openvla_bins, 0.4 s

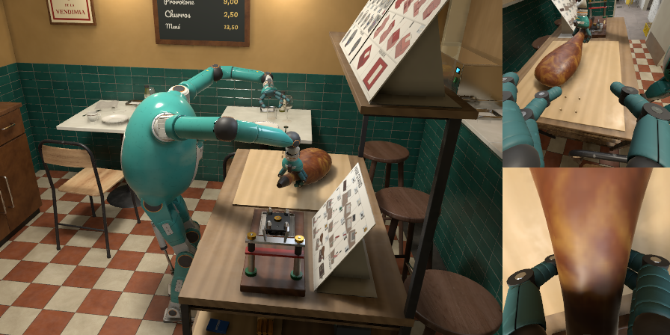R 184 75 1805, 8 79 60, 93 16 -34, 16, tips 0 -17 129, 12 16 131, -12 16 130. L 110 -335 2193, 8 75 -65, -99 13 2, 93, tips 0 43 145, 12 -92 137, -12 -42 147. Base. Camera 1767, 1 -91 -42

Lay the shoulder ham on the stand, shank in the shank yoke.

138 117 152 128 120 125 32 128 128 128 128 128 128 128 128 128 128 128 128 128 128 128 189 128 128 128 128 128 128 128 128 128 125 120 119
